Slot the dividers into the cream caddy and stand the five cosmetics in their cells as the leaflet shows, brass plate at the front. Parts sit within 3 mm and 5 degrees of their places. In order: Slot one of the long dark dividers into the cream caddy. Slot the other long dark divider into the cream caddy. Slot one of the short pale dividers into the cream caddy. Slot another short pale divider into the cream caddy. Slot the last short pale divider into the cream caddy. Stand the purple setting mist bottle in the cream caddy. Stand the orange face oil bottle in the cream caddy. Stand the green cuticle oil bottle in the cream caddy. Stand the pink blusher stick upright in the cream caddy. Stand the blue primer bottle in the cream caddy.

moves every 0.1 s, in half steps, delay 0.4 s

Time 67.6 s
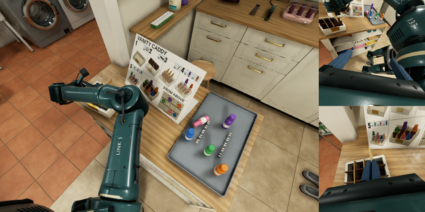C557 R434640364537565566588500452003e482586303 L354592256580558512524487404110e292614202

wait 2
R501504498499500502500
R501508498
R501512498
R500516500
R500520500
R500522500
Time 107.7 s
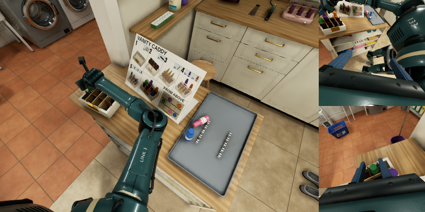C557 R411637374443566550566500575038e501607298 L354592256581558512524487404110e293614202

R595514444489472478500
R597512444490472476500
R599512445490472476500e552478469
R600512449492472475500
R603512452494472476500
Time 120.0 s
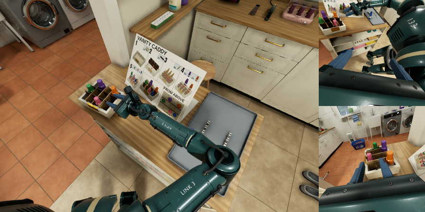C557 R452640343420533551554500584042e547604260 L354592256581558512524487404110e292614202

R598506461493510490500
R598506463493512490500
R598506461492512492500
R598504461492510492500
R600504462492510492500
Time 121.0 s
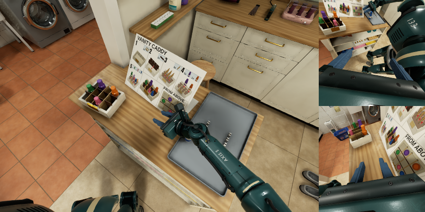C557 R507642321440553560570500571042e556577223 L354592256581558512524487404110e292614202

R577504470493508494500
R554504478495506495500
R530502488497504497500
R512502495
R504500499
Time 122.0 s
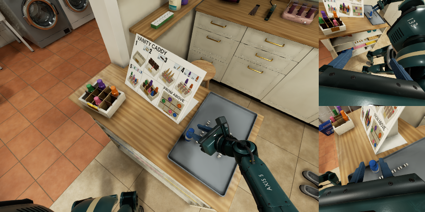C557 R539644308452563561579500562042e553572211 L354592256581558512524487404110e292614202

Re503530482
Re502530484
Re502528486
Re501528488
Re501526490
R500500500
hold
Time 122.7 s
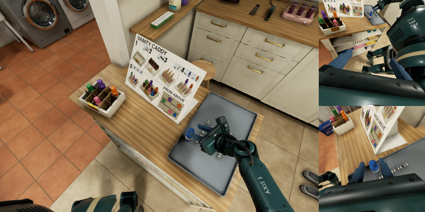C557 R539644308452563561579500562042e554578207 L354592256580558512524487404110e292614202

hold
R494516507
R489530511
R488536513
R490534514
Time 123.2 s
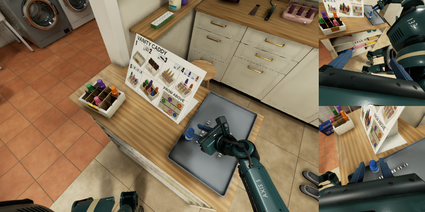C557 R539644308452563561579500562042e554581206 L354592256581558512524487404110e292614202

R490530512
R492524508
R495514503
R499506502
hold
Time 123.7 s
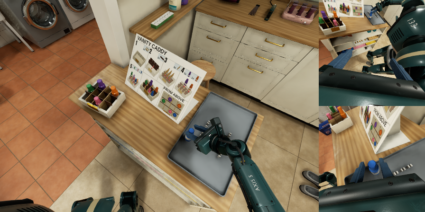C557 R536652311452563561579500562042e555584212 L354592256580558512524487404110e292614202

hold
hold
R500500500500500500460
R500500500500500500460
R500500500500500500464
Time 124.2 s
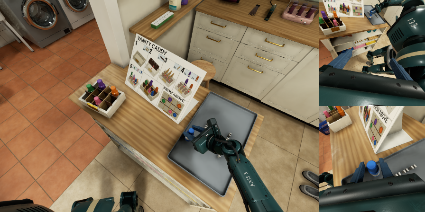C557 R535654312452563561579500562042e555585213 L354592256580558512524487404110e292614202

hold
hold
hold
R500486500
R500462500
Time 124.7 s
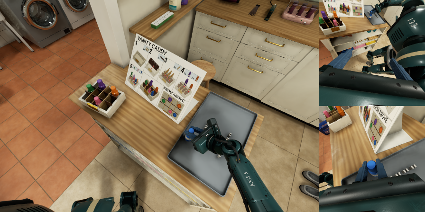C557 R535655312452563561579500562024e555585213 L354592256580558512524487404110e292614202

R493436502
R481416507499498502500e494478484
R458420515e496482491
R430444526500496500500
R410470533
R400488536502496501500
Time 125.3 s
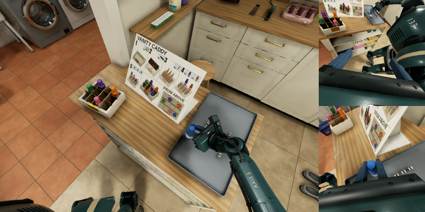C557 R534644313452563561579500562024e554581210 L354592256580558512524487404110e292614202

R400496538502496501500
R400498536500496500500
R400500536499496502500
R398500538499496502500
R398498538500496500500
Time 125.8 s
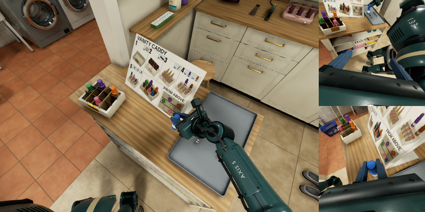C557 R510634322450563559576500565024e556578220 L354592256580558512524487404110e292614202

R400498536
R400498536500498500500
R400498536502496501500e470570591
R400498538502496501500
R400498538500496500500
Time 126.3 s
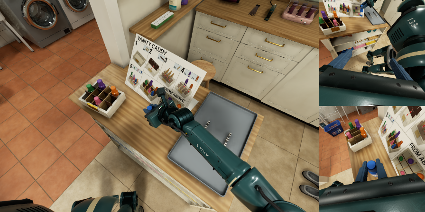C557 R485634331448563557574500568024e555590241 L354592256580558512524487404110e292614202

R402500537500496500500
R400498536500496500500
R401498534500496500500
R408498532
R424500526502498501500
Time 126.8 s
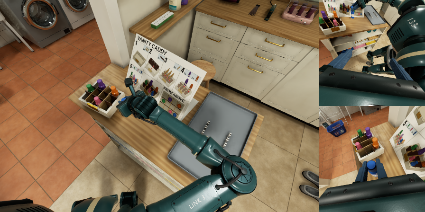C557 R457634341446563555571500570024e543608266 L354592256580558512524487404110e292614202

R447500520502498501500
R470500512500498500500
R486498504
hold
hold
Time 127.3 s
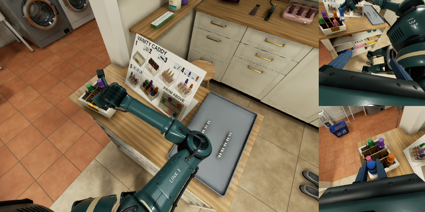C557 R433634350444563554569500572024e525615283 L354592256580558512524487404110e292614202

hold
hold
R500500500
hold
hold
R499508502
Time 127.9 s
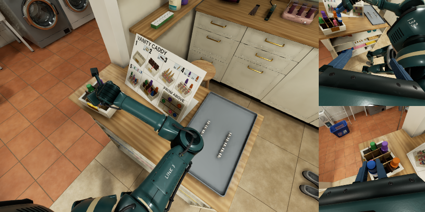C557 R430633351444563553569500573024e524616284 L354592256581558512524487404110e293614202

R499518504499500502500
R499526502
R500532500
R500544500
R500552500e500514492
R501554498
R500546500
R500532500
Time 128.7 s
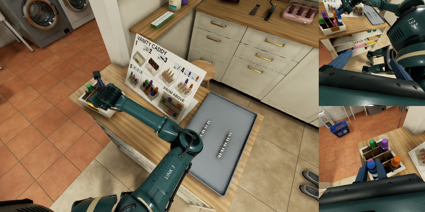C557 R430640352443563553569501573024e524619283 L354592256580558512524487404110e293614202

R500520500
hold
hold
R500502500500502500518
hold
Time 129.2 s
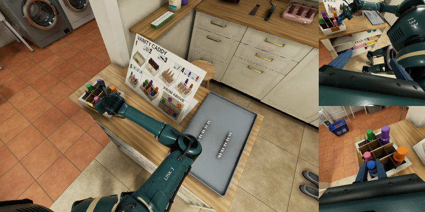C557 R430652352443563553569501573024e523623281 L354592256580558512524487404110e293614202

R498500499500500500500
hold
R500496500
R502478501
R502458499
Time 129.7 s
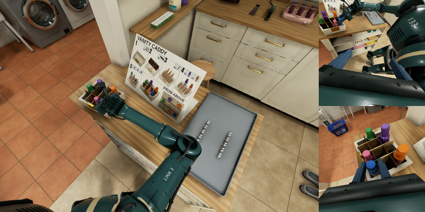C557 R430653352444563554569500572042e523623281 L354592256580558512524487404110e293614202

R508442494
R516436486
R528446473
R538464463
R532480467
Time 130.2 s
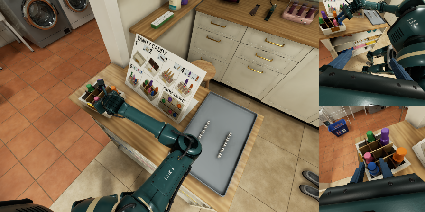C557 R430647351443563554569501572042e524620282 L354592256581558512524487404110e293614202

R522490481
R511496491
R504498495
hold
hold
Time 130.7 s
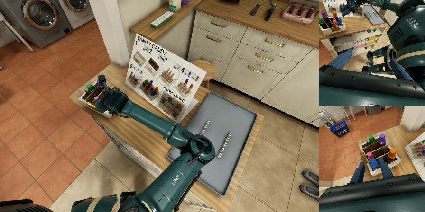C557 R438635344444563554569500572042e533615276 L354592256581558512524487404110e293614202

hold
hold
hold
hold
hold
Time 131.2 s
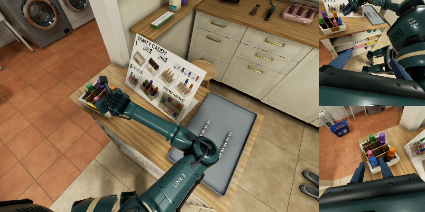C557 R439635343444563554569501572042e533614276 L354592256581558512524487404110e293614202

hold
hold
hold
hold
hold
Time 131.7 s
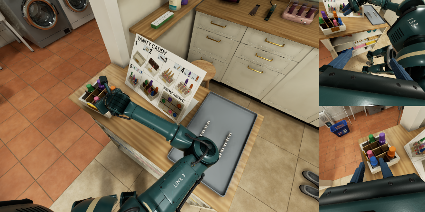C557 R439635343444563554569501572042e533614276 L354592256580558512524487404110e293614202

done
